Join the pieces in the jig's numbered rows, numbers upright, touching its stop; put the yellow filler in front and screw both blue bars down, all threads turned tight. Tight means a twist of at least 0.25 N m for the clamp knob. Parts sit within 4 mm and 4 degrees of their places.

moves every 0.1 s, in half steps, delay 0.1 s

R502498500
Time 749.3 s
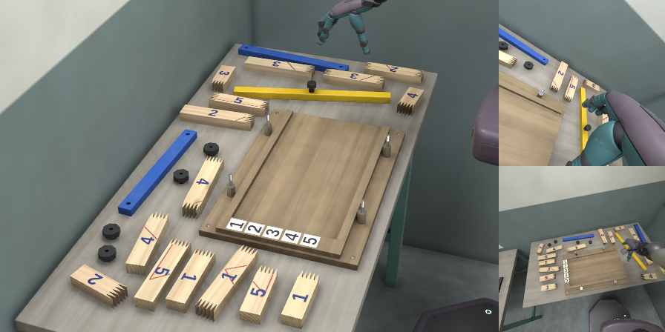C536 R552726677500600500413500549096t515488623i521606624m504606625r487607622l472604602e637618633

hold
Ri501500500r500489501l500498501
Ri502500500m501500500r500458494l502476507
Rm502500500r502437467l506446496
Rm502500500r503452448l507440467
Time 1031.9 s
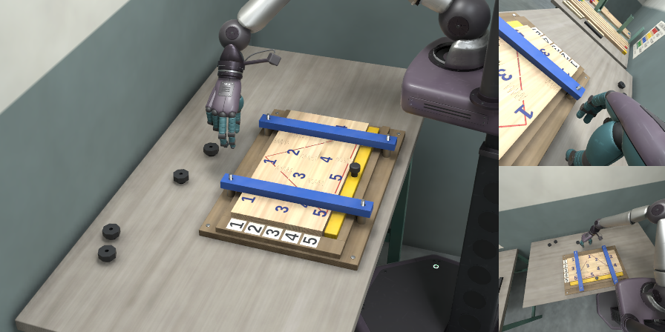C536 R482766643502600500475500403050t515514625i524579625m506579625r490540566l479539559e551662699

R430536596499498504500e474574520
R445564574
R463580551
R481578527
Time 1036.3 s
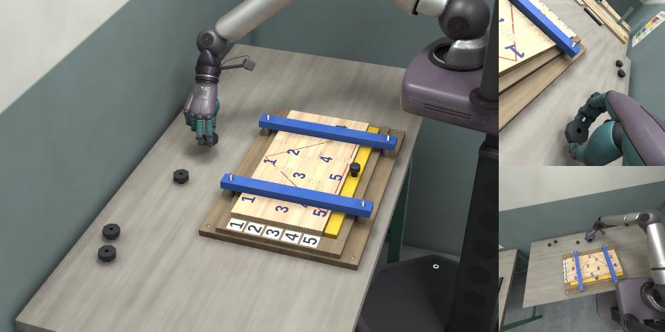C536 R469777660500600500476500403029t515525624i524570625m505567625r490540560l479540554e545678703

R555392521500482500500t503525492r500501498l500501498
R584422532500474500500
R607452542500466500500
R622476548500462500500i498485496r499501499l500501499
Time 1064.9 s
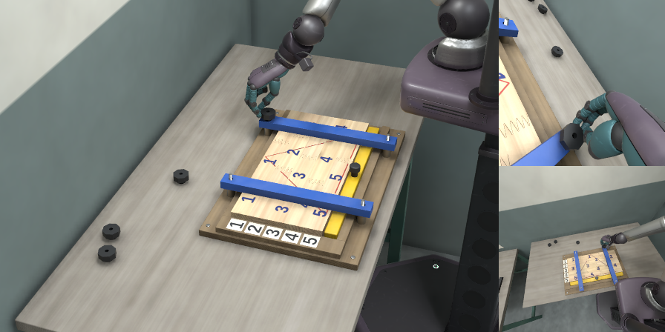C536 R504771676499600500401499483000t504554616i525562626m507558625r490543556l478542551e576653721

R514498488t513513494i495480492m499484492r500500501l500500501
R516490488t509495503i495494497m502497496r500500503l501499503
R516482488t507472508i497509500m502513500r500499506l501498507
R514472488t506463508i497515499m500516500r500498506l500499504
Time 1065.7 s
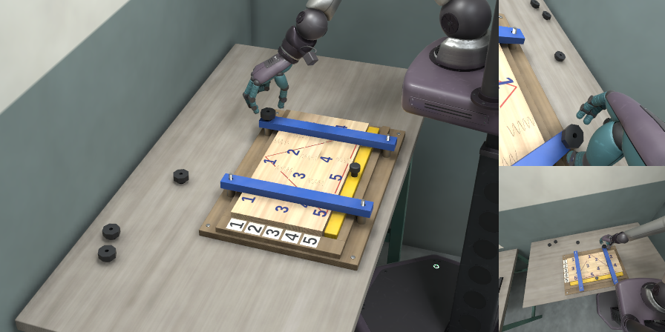C536 R506766674500600500402500480053t514509624i524578625m506577625r490542563l478540558e578648718

R504494501500478500500t500507500i500499500l500500501
R504498501500478500500r500499501
R504502499500480500500t499503500r500499501
R502504498500484500500r500499501l501499501
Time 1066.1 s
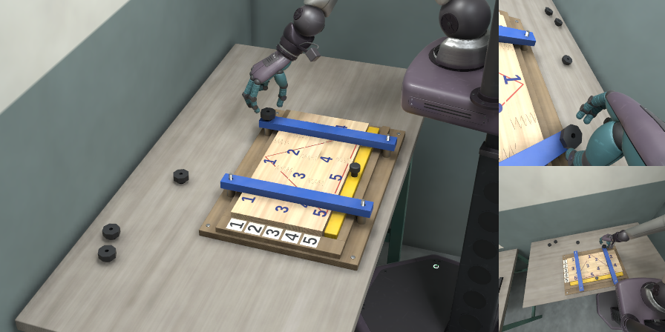C536 R506766675500600500405500468047t516515624i524577625m506578625r490541565l478540559e578645715

R502510500
R502516500500494500500
R502522500
R502524500
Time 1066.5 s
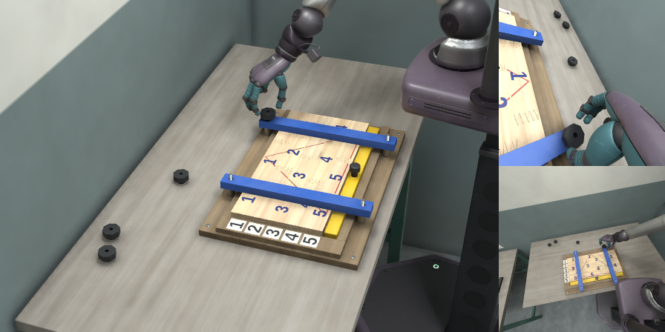C536 R506768674500600500407500463046t515516624i524577625m506578625r490540566l479539560e577646716

R502520500
hold
hold
hold
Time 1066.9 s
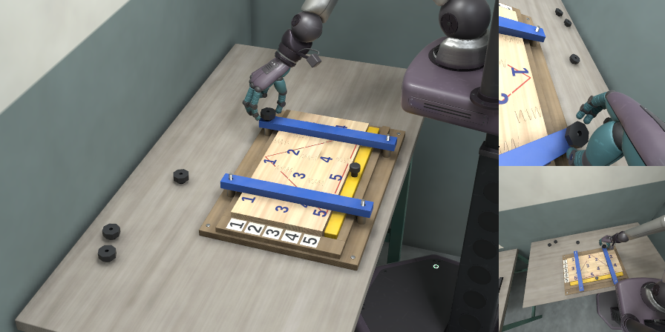C536 R506771675500600500407500462046t515516624i524577625m506578625r490540566l479539560e576650719

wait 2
R502500500500502500500t500504500i500496500m500496500
hold
R502500500500504500500t500504500i500496500m500496500
Rt500504500i500496500m500496500
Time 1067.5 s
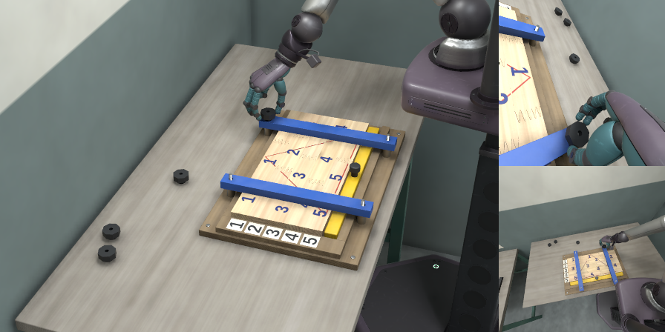C536 R506771675500600500407500463040t515519624i524574625m506574625r490540566l479539560e576650719

R502498498500504500500t500499500i500496500m500496500
R502498498500504500500i500496500m500496500
Ri500496500m500496500
R502498500500506500500i500496500m500496500
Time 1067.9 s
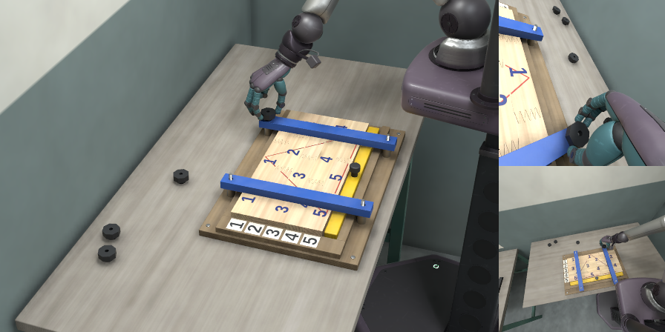C536 R506771674500600500406500465036t515519624i524569625m506569625r490540566l479539560e576651719

R502498500500514500500t500502500i500501500m501500500e506514515
R504500501500524500500t501516497i499494498m500494497r500500498l500501499e505520521
R504500501500532500500t503529492i498488496m499488495r500500497l500500497
R502498500500532502500t504535488i498484495m499484493r500500497l501500497
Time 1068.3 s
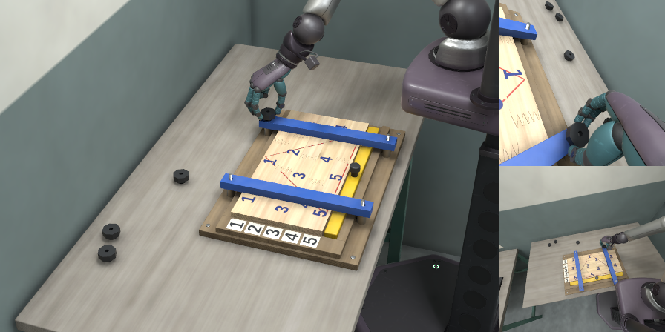C536 R506771674500600500404500473032t514521624i524567625m506568625r490540565l479539559e577652721

R502498500500524502500t506535488i498483495m499483493r500500497l501500497
Rt509537486i498482494m500482492r500500497
R500498502500506500500i497482494r500500497l500500498
Rt511537486r500500497l500500498
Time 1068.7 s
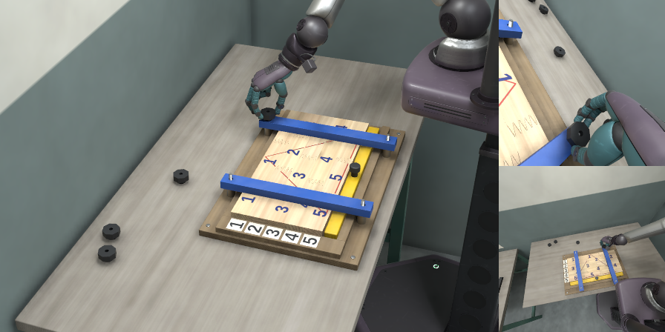C536 R506771674500600500401500485029t510523624i525566625m507568624r490540561l479539555e577655723

Rl500501498
Rr500501498l500501498
R502498500500508500500
R502498500500516500500t512538485r499501498l500501498
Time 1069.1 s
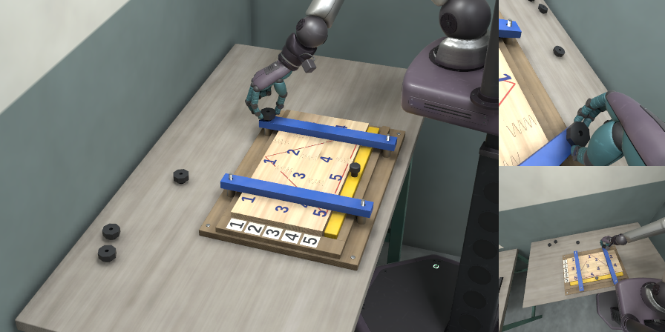C536 R506771674500600500401500486029t511523624i524566625m507568624r491541558l479540553e577655723

R500498500500526500500
R500498500500530500500
R500498500502528500500t515538485m498481492r500502499l500501499
hold
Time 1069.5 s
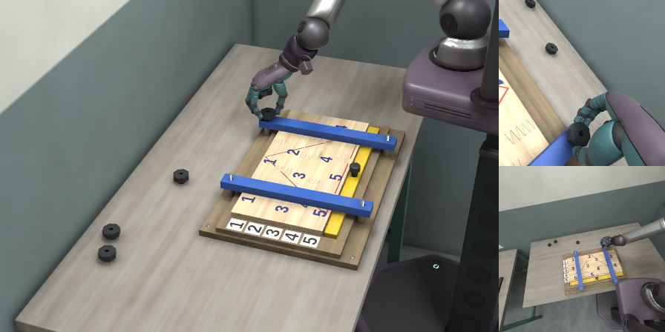C536 R506771674500600499400500497029t508523623i525565625m508568624r490541557l478541551e576655723

Rt519538485
hold
Rt521539484
hold
Rt516530491i497487496m498485494
R502496502t506511499i499496499m499495499
Rt500499500i500501500m500501500
R502496502t500497500i500503500m501503500
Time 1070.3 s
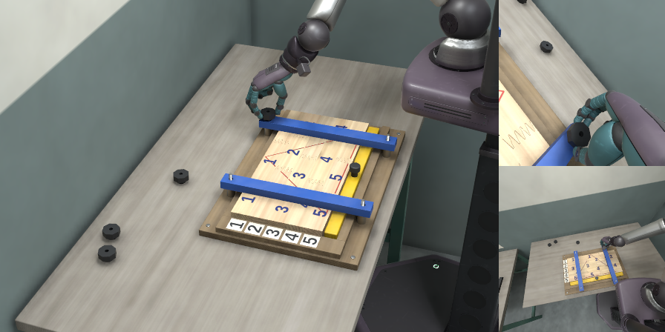C536 R506771674500600500400500502030t507522623i525565625m507568625r490543556l478542551e575656722

R502496500t500496500i500505500m501505500
Rt505490500i500512500m500511500r500500503l500498504
R502494498t507493500i499511500m499508500r500499504l500499503
R502482500t506498500i499506500m499504500r500498507l501498505
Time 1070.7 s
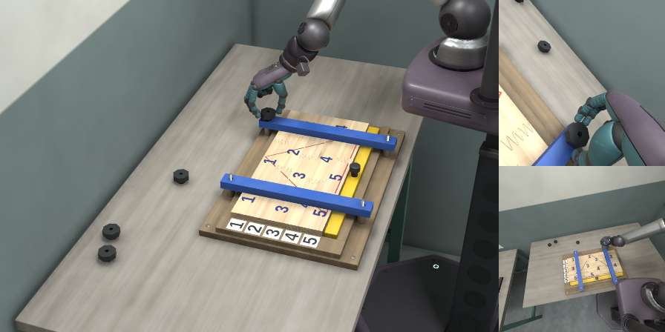C536 R506771674500600500400500503043t508516624i525573625m508575625r490543557l478541551e575655722

R502468498t504502500r500499504l501499503
R493456493r500501503
R481452483r500500502l500500502e505460466
R455464462500498500500r500500502
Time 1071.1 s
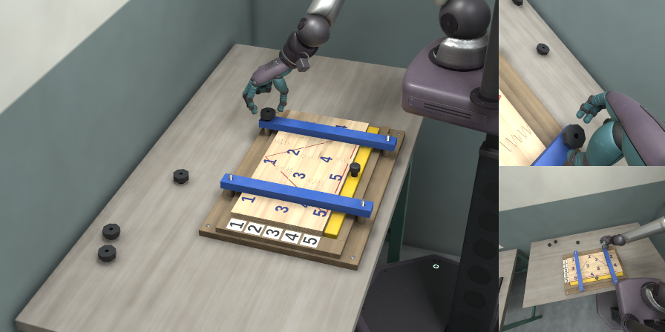C536 R505766674500600500400500503049t514514624i524579625m507579625r490542563l479539556e576649718

R432478444500496500500t501500501l500500502
R411492427500494500500r500499501
R398498419500494500500r500499501l501500501e418530444
R391498411500494502500r500499501l501500501
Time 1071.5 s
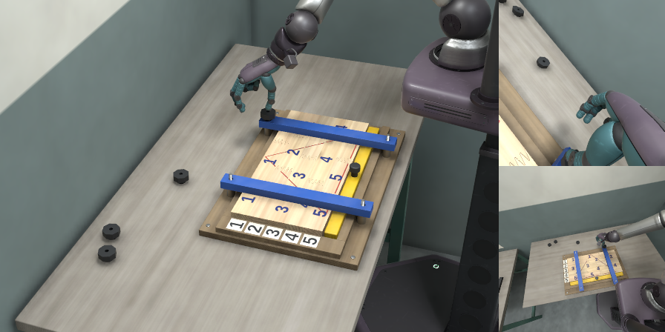C536 R496762667500600500400500502049t515514624i524579625m507579625r490541565l478539558e570649712

R389498411500494502500
R389496411500494502500
R391498411500494502500
R391500411500494502500e426568443
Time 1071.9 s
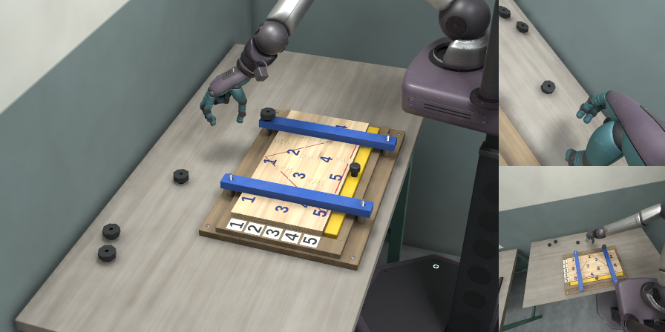C536 R478762653500600500400500498049t515514625i524579625m507579625r490540566l479539559e557655702

R392506414500494502500e428576442
R401528421498494500500
R416552434
R443582454500496502500
